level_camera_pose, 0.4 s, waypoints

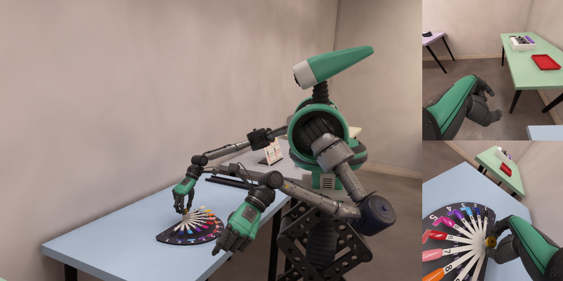R -86 603 1447, 1 100 0, -62 1 -78, 20, tips 14 30 124, 24 64 125, 6 65 125, -10 40 58, -21 40 53. L 36 457 867, -52 84 13, 22 -2 98, 21, tips 15 -22 124, 15 -72 125, 7 -44 74, -9 -40 66, -21 -39 60. Base. Camera 677, 1 20 98, 100 -4 0
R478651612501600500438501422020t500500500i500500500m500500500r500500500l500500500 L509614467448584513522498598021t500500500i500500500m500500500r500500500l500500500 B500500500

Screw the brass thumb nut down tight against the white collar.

R479651612501600499402500479005t502515496i499493497m500495497r500501499l500501499 L509614467448584513522498598022
